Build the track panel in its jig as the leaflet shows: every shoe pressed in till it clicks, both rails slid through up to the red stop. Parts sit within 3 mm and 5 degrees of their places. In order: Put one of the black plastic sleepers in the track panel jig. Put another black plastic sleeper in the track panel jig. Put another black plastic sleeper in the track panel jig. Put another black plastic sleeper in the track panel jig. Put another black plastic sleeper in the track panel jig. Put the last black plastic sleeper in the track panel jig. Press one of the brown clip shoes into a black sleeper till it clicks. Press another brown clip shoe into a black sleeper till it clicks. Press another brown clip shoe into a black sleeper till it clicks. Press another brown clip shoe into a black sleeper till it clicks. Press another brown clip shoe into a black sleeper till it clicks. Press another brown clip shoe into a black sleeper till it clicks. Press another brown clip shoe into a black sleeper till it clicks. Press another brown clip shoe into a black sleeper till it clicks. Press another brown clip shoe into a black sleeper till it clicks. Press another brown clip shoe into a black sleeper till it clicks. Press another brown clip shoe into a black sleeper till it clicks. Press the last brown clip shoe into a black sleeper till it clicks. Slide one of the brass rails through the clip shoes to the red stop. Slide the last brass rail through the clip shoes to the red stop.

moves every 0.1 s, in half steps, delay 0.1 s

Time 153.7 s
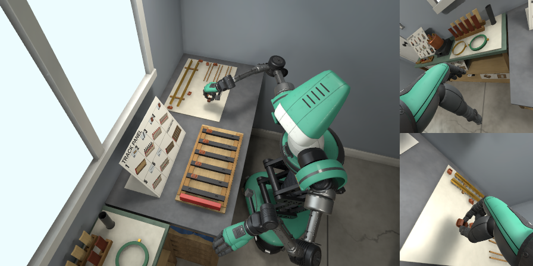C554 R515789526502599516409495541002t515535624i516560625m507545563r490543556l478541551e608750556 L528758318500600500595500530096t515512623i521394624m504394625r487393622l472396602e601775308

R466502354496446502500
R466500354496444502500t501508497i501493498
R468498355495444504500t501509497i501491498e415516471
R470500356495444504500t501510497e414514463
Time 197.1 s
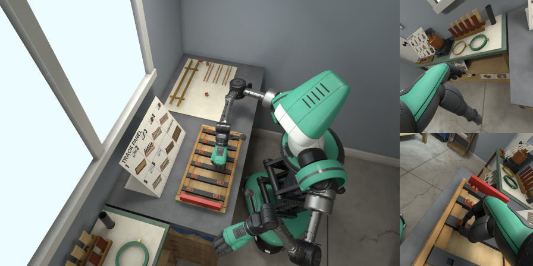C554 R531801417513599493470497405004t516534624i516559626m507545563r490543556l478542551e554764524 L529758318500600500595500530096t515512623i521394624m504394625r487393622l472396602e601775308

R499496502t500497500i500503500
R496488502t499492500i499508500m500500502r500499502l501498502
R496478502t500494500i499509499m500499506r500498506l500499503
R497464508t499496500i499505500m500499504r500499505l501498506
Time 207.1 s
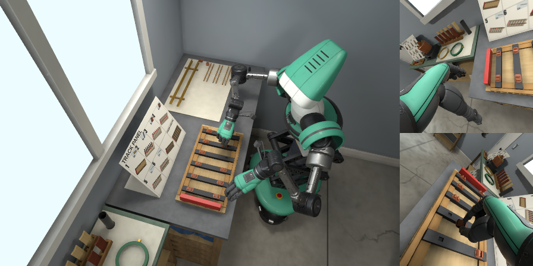C554 R535790444490599491466488407002t515534624i516558625m507545563r490542556l478542551e558764553 L542758369500600500596500529096t515512623i521394624m504394625r487393622l472396602e615775359

R504534469
R500522490
hold
hold
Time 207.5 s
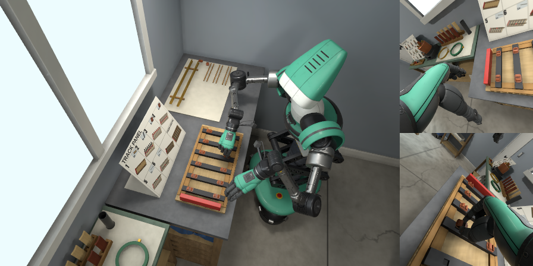C554 R536797435490599489471486405002t515534624i516558625m507545563r490542556l478542551e557768546 L542758369500600500596500529096t515512623i521394624m504394625r487393622l472396602e615775359

hold
hold
R502510501502500501500
R502520501502500504500
R500520500
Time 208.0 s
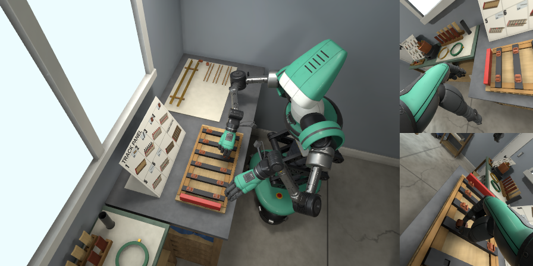C554 R536798435490599489471486405002t515534624i516558625m507545563r490542556l478542551e557768546 L542758369500600500596500529096t515512623i521394624m504394625r487393622l472396602e615775359

R500512500
R503504502
R508502506501500498500
R503504502507502490500
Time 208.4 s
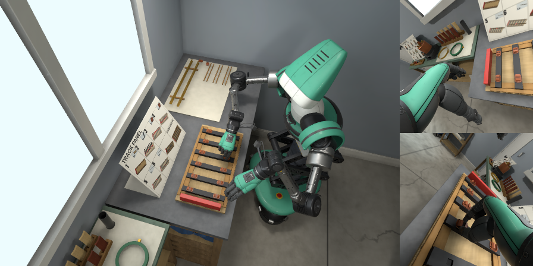C554 R537801435488599489472486405002t515534624i516558625m507545563r490542556l478542551e558769547 L542758369500600500596500529096t515512623i521394624m504394625r487393622l472396602e615775359

R495506497512502482500
R495508494514500483500
R495508497t501507498i501492498
R496512499504500498500t501508497i501491497
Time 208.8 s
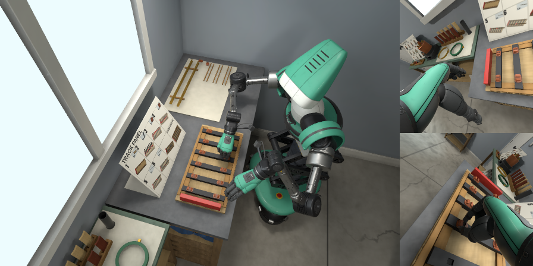C554 R537801435498600496470496405002t515535624i516558625m507545563r490542556l478542551e557768543 L543758369500600500596500529096t515512623i521394624m504394625r487393622l472396602e615775359

R497514501t501510497i501490497
R497516501t501512496i502489496
R497518501i502490497
hold
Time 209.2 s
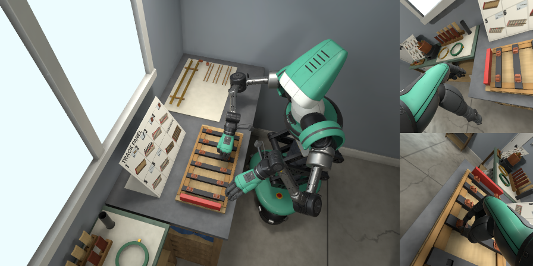C554 R536802435498600497470496405002t515534624i516557625m507545563r490542556l478542551e557768542 L543758369500600500596500529096t515512623i521394624m504394625r487393622l472396602e615775359

hold
R499510502t500506498i500495498
R499506502t500499500i499500500
R499502502i500501500
R499500502t500498500i500502500
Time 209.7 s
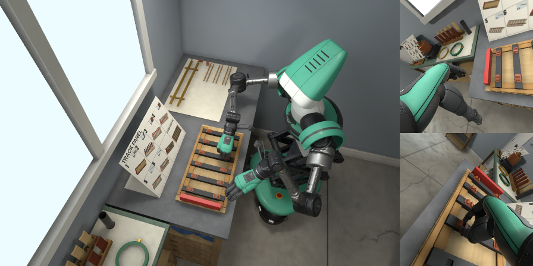C554 R536802435498600497470497405004t515533624i516558625m507545563r490542556l478542551e557768542 L543758369500600500596500529096t515512623i521394624m504394625r487393622l472396602e615775359

R499498502t500498500i500502500
R499496502t500497500i500503500
R500488500t500492500i499509500m500498503r500500503l501498502
R501476503t500494500i499509500m500499504r500499504l500499503
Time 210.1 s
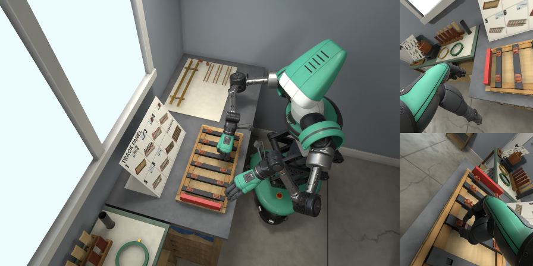C554 R536801435498600497470497405008t515530624i516561625m507545563r490542556l478542551e557768542 L542758369500600500596500529096t515512623i521394624m504394625r487393622l472396602e615775359

R502462508i499506500m499499507r501497504l501498505e497476505
R499452519500502500500r500499505l500499504
R495452550502508501500m500501504r500499505
R489460587503514499500i500499500m500500502r500501503l500500502
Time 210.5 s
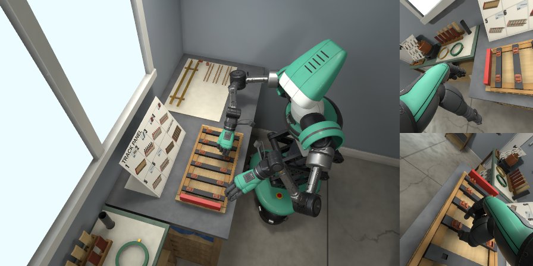C554 R536793438498600497469497405016t515525624i515569625m506544570r490540562l478540556e556764543 L542758369500600500596500529096t515512623i521394624m504394625r487393622l472396602e615775359

R486476621503520499500m500500502r500500502
R485490640503526499500m500500502r500500502l501500502e539494616
R485500647504528498500m500500502e552494623
R484500649504528498500m500500502e564492619
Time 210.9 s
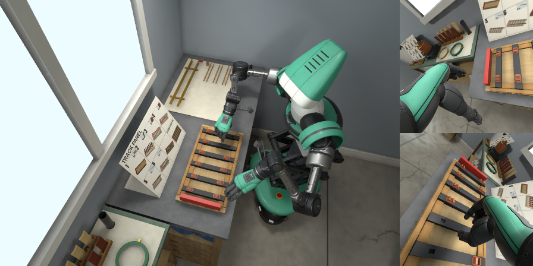C554 R533789462497600499455498411016t515525624i515569625m506544572r490540566l479539559e561762561 L542758369500600501596500529096t515512623i521394624m504394625r487393622l472396602e615775359

R484502649504528498500e574492611
R484500649504528498500e583488602
R484502649505528496500e590486592
R482500650505528496500
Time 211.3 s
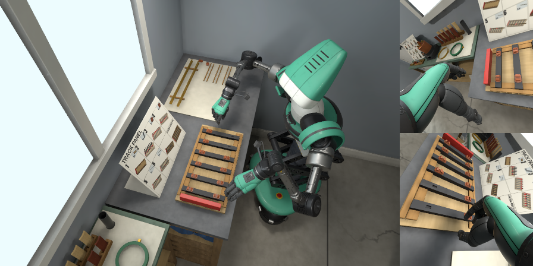C554 R530789491498600501439500421016t515525624i515569625m506544574r490540566l479539559e575760584 L542758369500600501596500529096t515512623i521394624m504394625r487393622l472396602e615775359

R482500650502528497500
R484500649502528497500
R484500649504528498500
R482500647504528498500
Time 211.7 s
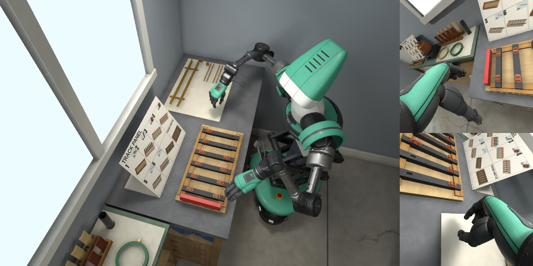C554 R527789521501600503424502434016t515525624i515569625m506544574r490540566l479539559e595757599 L542758369500600501596500529096t515512623i521394624m504394625r487393622l472396602e615775359

R482500647504528498500
R484500649502528497500
R484500649502528497500
R484498649502528497500
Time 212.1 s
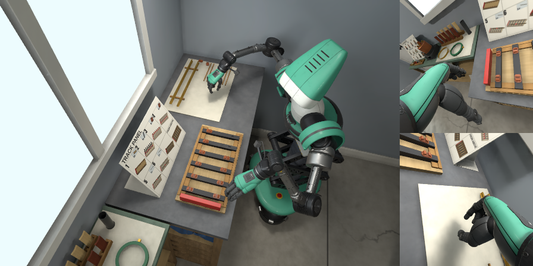C554 R524789551503600504413505450016t515525624i515569625m506544574r490540566l479539559e612752605 L542758369500600501596500529096t515512623i521394624m504394625r487393622l472396602e615775359

R483498646504528498500e537492506
R483498646504528498500e522500503
R482500647502528497500
R484500649502528497500
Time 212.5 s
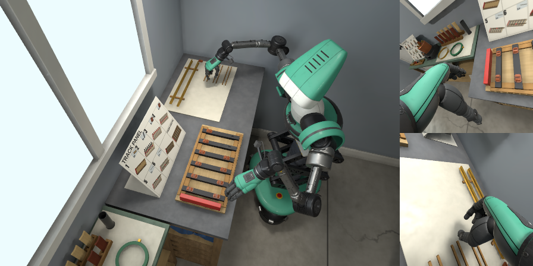C554 R520789581506600505405507468016t515525624i515569625m506544574r490540566l479539559e621750606 L543758369500600500596500529096t515512623i521394624m504394625r487393622l472396602e615775359

R484502649502528497500
R483500646502528497500
R483500646502528497500
R483502643502528497500
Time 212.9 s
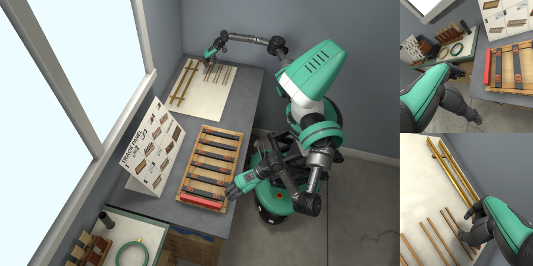C554 R517789611509600503401510487016t515525624i515569625m506544574r490540566l479539559e620750606 L543758369500600500596500529096t515512623i521394624m504394625r487393622l472396602e615775359

R484512627504524498500
R486522602503518499500
R491530566
R495528535503504499500
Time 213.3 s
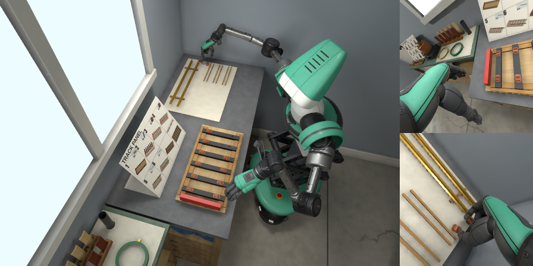C554 R515792635511599502401511502016t515525624i515569625m506544574r490540566l479539559e611753604 L542758369500600500596500529096t515512623i521394624m504394625r487393622l472396602e615775359

R497518512
hold
hold
hold
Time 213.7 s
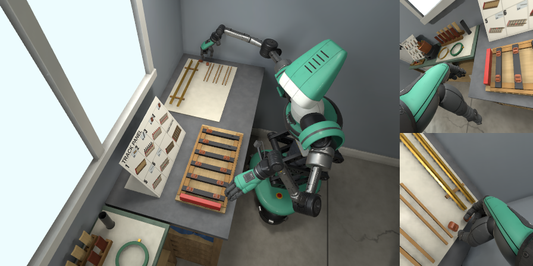C554 R514795638512599503401511503016t515525624i515569625m506544574r490540566l479539559e608754604 L542758369500600500596500529096t515512623i521394624m504394625r487393622l472396602e615775359

hold
R500516500498500499500
R501530498497502498500
R501540498495502497500
R502538501
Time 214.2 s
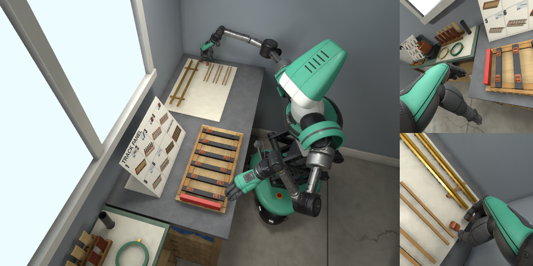C554 R514798638512599502401512503016t515525624i515569625m506544574r490540566l479539559e608754604 L543758369500600500596500529096t515512623i521394624m504394625r487393622l472396602e615775359

R503534499
R504526501
R503518499
R502512501
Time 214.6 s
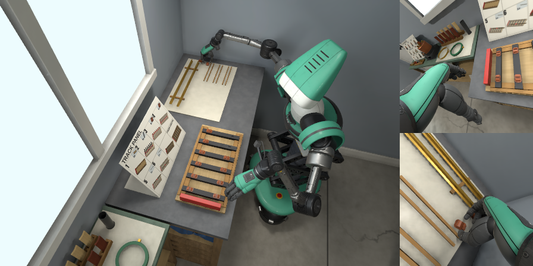C554 R515805638513599501401513504016t515525624i515569625m506544574r490540566l479539559e609755604 L542758369500600500596500529096t515512623i521394624m504394625r487393622l472396602e615775359

hold
hold
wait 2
R501500498
Rt500504500i500495500
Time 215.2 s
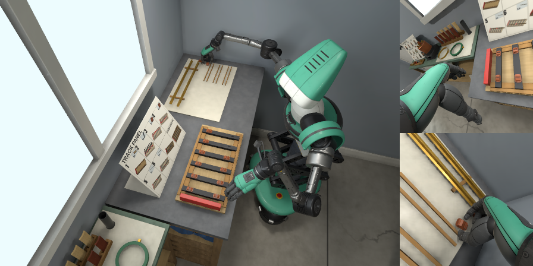C554 R515807638513599501401513504016t515525624i515569625m506544574r490540566l479539559e609755604 L542758369500600500596500529096t515512623i521394624m504394625r487393622l472396602e615775359

R500500500
Rt500504500i500495500
Rt500504500i500495500
Rt500504500i500495500
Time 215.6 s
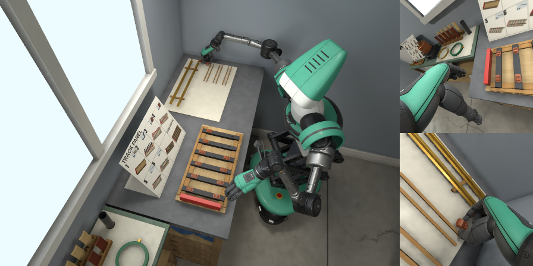C554 R515807638513599501401513504011t515528624i515564625m506544574r490540566l479539559e609755604 L543758369500600500596500529096t515512623i521394624m504394625r487393622l472396602e615775359

Rt500504500i501494500
Rt500504500i501494500
Rt500505500i501494500
R500498500t500502499i500497499
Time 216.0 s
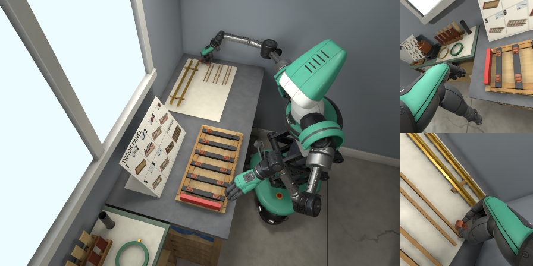C554 R515807638513599501401513504005t515531625i516559626m506544574r490540566l479539559e609755604 L543758369500600500596500529096t515512623i521394624m504394625r487393622l472396602e615775359

R500496500t501506498i501493497m500500499r500500499
R500490500t501510497i502489496m500500497r500500497l500500497
R502484501t501512497i502489496
R503478499t501513496i502489496m500500497r500500497
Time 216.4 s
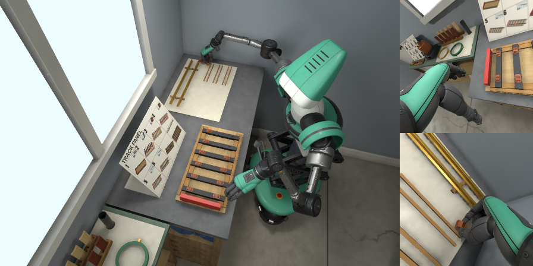C554 R515806638513599501401513504004t515531624i516557625m506544573r490540565l479540558e609755604 L542758369500600500596500529096t515512623i521394624m504394625r487393622l472396602e615775359

R501474498m500500497r500500497l501501498
R501466496m500500497l501501498
R501454491t501511497m500500497r500500497l501501498
R505444472500498500500i501488496m500500497r500500497l500500498
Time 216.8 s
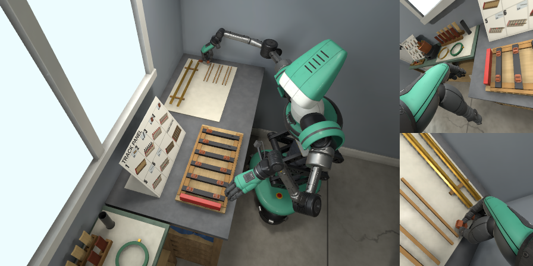C554 R515801637513599501401513504002t515533624i516557626m506544569r490540561l479540555e609754604 L542758369500600500596500529096t515512623i521394624m504394625r487393622l472396602e615775359

R509440444499492502500
R514452408499482504500m500500497r500501497l500500498
R521474377499474504500
R522492358501470506500e552488509
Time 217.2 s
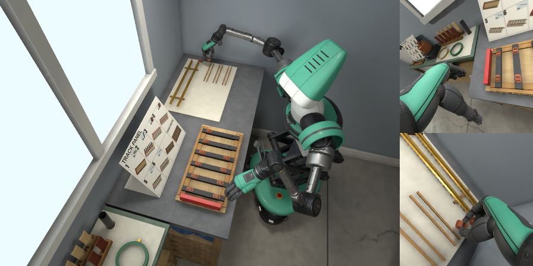C554 R517790627511599502401511498003t515533624i516556626m507544566r490540558l479540553e614751605 L542758369500600500596500529096t515512623i521394624m504394625r487393622l472396602e615775359

R524500352499468504500i502489496m500501498r500501499l500501499
R522500350498468506500
R524502352498468506500
R524500352498468506500r499501499
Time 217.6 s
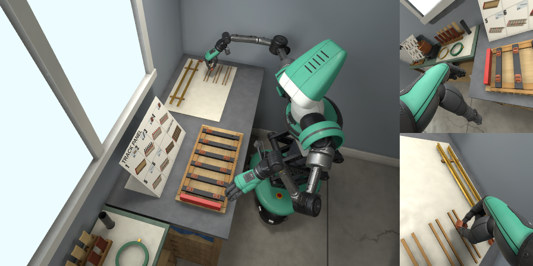C554 R521789598507600505403508477003t515533624i516556626m507545563r490542557l478541551e624749606 L542758369500600500596500529096t515512623i521394624m504394625r487393622l472396602e615775359

R525500350497468505500
R524500352497468505500
R522500350495468507500
R522502350495468507500
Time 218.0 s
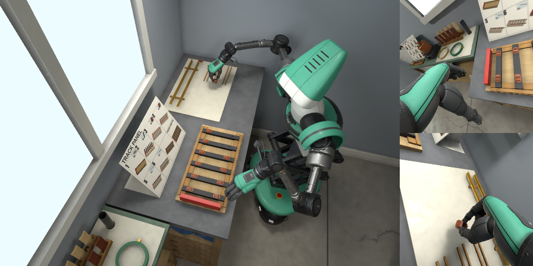C554 R525789568502600505410504457003t515533624i516556626m507545563r490542556l478542551e624748606 L542758369500600500596500529096t515512623i521394624m504394625r487393622l472396602e615775359

R524500352495468507500
R523500353497468505500
R523500353497468505500
R523500353495468507500
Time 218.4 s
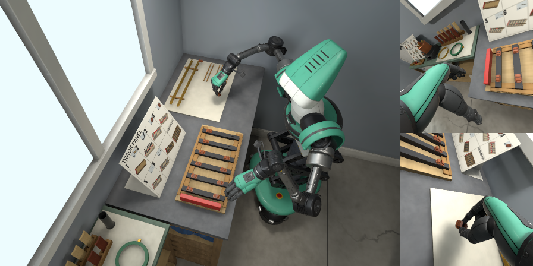C554 R529789538496600503422499438003t515533624i516556626m507545563r490542556l478542551e615751605 L543758369500600500596500529096t515512623i521394624m504394625r487393622l472396602e615775359

R523500353494468505500e409524470
R523498353494468505500
R523498353495468507500
R524500354495468504500
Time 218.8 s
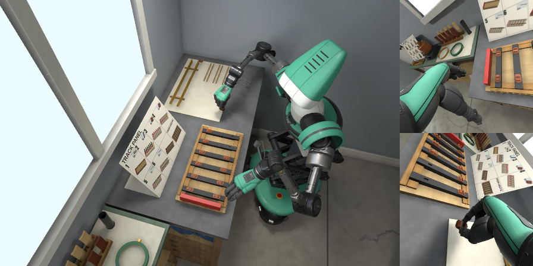C554 R533789509492600499438494422003t515533624i516556626m507545563r490542556l478542551e596757599 L542758369500600500596500529096t515512623i521394624m504394625r487393622l472396602e615775359

R523500356495468504500
R521498355492470504500e408520411
R521498355492470504500t503512497r500501500e417514402
R521508367494472505500e430514404
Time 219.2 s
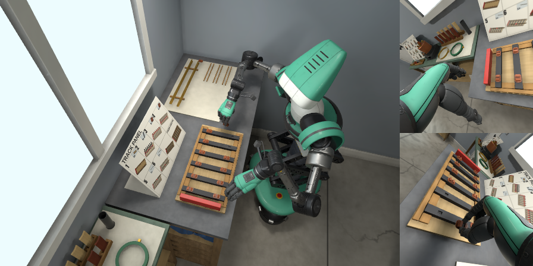C554 R538790479490599494456490411003t515533624i516556626m507545563r490542556l478542551e575762583 L542758369500600500596500529096t515512623i521394624m504394625r487393622l472396602e615775359

R518528389495478504500
R510538422496488502500
R503536456
R502526482
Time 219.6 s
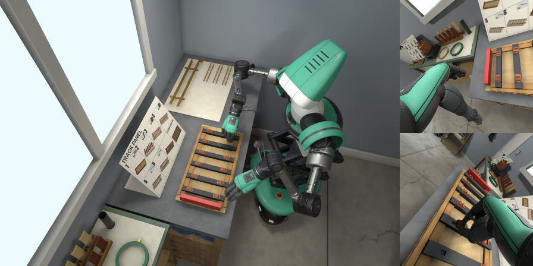C554 R541794456490599490471487405003t516533624i516556626m507545563r490543556l478542551e564766566 L542758369500600500596500529096t515512623i521394624m504394625r487393622l472396602e615775359

R501514496497500501500t501511497
hold
hold
hold
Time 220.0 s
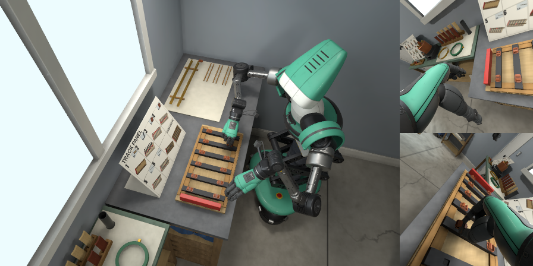C554 R542797453489599489471486405003t516533624i516556626m507545563r490543556l478542551e563768564 L543758369500600500596500529096t515512623i521394624m504394625r487393622l472396602e615775359

R499508497
R498518496
R499518497501500498500
R500512500
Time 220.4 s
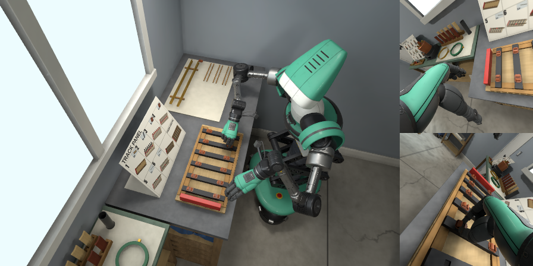C554 R541800453490599489471486405003t516533624i516556626m507545563r490543556l478542551e563768564 L542758369500600500596500529096t515512623i521394624m504394625r487393622l472396602e615775359

R505504503
R507504505503500499500
R502504501508500491500
R495504497512500482500
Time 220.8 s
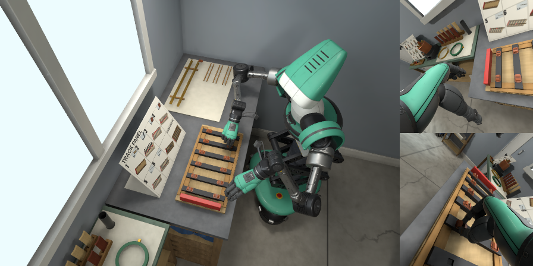C554 R542801453491599490471488405003t516533624i516556626m507545563r490543556l478542551e563769564 L542758369500600500596500529096t515512623i521394624m504394625r487393622l472396602e615775359

R493508495511500483500t500507498i501492497
R495510497507500493500t500504499i501495499m500500501r500500501l500500501
R497512498t500506498i501494498m500499502r500499501
R497516501503500499500t500508498
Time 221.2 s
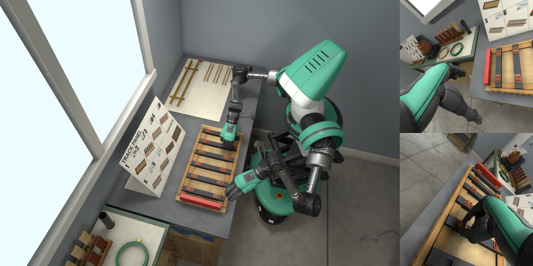C554 R541801453499600496471496404004t516532624i516556626m507545563r490543557l478542552e561768560 L543758369500600500596500529096t515512623i521394624m504394625r487393622l472396602e615775359

R497518501t500509497i501493497
Rt500510497i501492497m500501499r500501499l501500499
Rt500511497i501491497
R499516502t501512497i502490497l500500499
Rm500500499
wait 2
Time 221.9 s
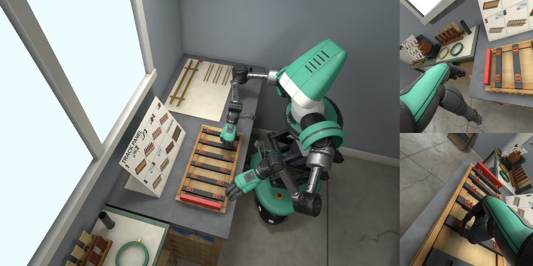C554 R541802452499600497471496404003t516532624i517555625m507545563r490543556l478542551e561768559 L543758369500600500596500529096t515512623i521394624m504394625r487393622l472396602e615775359

R499512502t500506499i500495499
R499506502t499500500i499500500
R499504502t500499500i500501500
R498502503t500498500i500502500
R499500502t500498500i500503500
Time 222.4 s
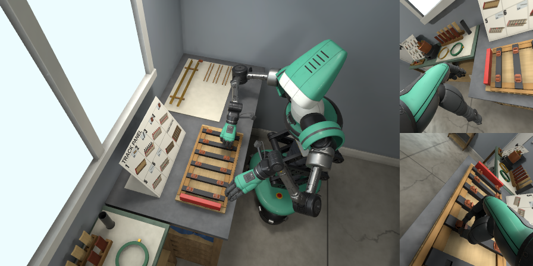C554 R541801452499600497471497404005t516531624i516556625m507545563r490543556l478542551e561768559 L543758369500600500596500529096t515512623i521394624m504394625r487393622l472396602e615775359

R499496502t500497500i500503500
R500488500t500492500i499512500m500499504r500498503l501499503
R501478503t500494500i499512500r500497504
R500464507t500497500i499508500m500499508r500498507l501498506e499478504
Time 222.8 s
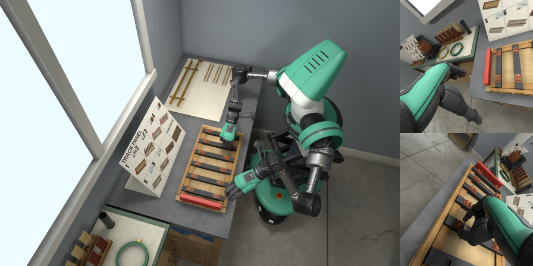C554 R541800453499600497471497404014t516525624i516564625m507544565r490542558l478541552e561767559 L542758369500600500596500529096t515512623i521394624m504394625r487393622l472396602e615775359

R496452519500504500500t500501500m500500505l500499504
R491450549500516500500i500499500m500500506r500500504l500500503
R485460582499532497500m500499503r500500502l500500502
R478476614498546496500m499500502r500500502
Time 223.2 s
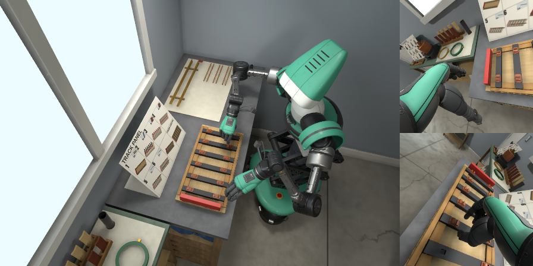C554 R540791459499600497464497407017t516525624i515569625m507544572r490540564l478540557e562763563 L542758369500600501596500529096t515512623i521394624m504394625r487393622l472396602e615775359

R473490632498556496500m499500501
R472500641498560496500l501500501e579484605
R474502642498562496500m500500501
R474500642498562499500
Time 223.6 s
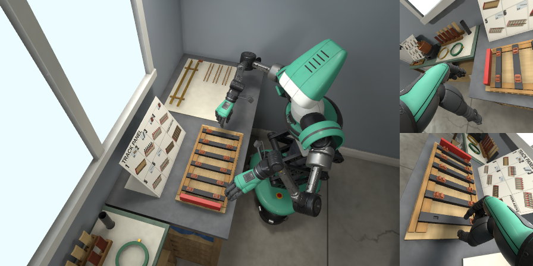C554 R535789485500600495431497427016t516525624i515569625m506543574r490540566l479539559e574761582 L542758369500600501596500529096t515512623i521394624m504394625r487393622l472396602e615775359

R474500642498562499500
R472500641497562498500
R471500642497562498500
R473500643497562498500
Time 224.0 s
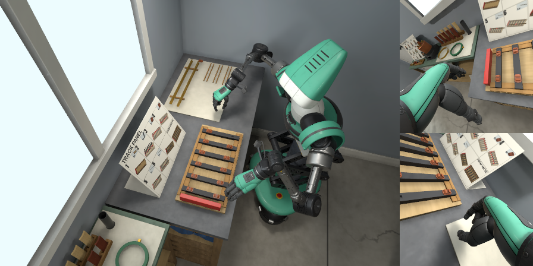C554 R529789513499600493407496463016t516525624i515569625m506543574r490540566l479540559e593757598 L542758369500600501596500529096t515512623i521394624m504394625r487393622l472396602e615775359

R474500642498562499500
R472500641498562499500
R472500641498560499500
R474500642497560501500
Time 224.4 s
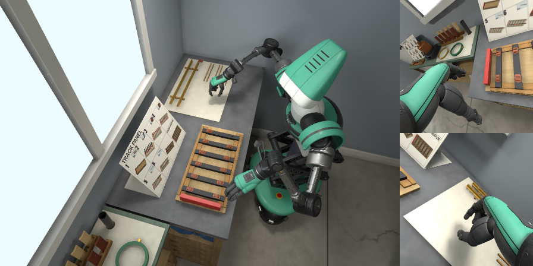C554 R524789542496600491400497505016t516525624i515569625m506543574r490540566l479540559e610753604 L543758369500600500596500529096t515512623i521394624m504394625r487393622l472396602e615775359

R474500642497562501500
R475500640497562501500
R473500639499562502500e512500503
R473500639498562503500e503506502
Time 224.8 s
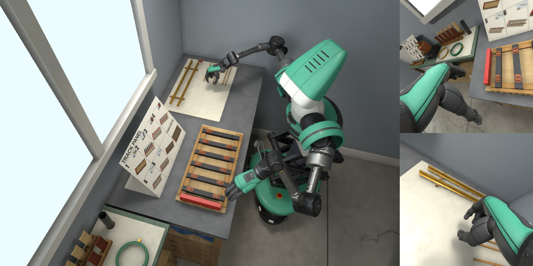C554 R519789570492599491411497546016t516525624i515569625m506543574r490540566l479540559e618750606 L543758369500600500596500529096t515512623i521394624m504394625r487393622l472396602e615775359

R473500639498562503500
R473500639498562503500
R473502639499562502500
R473500639501562503500
